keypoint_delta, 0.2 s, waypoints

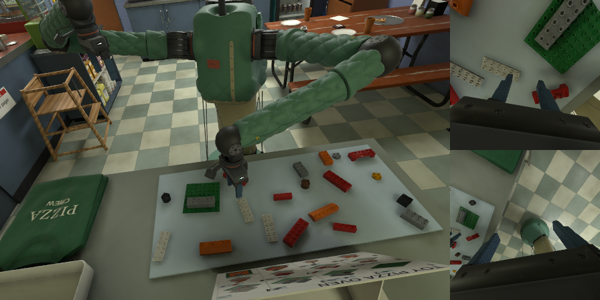R -450 330 818, 0 100 0, -73 0 68, 110. L -18 646 527, 0 100 0, -44 0 90, 50. Base. Camera 715, -5 66 75, 100 8 0

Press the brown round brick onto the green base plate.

R500500500 L546500508491500493511500505 B500500500
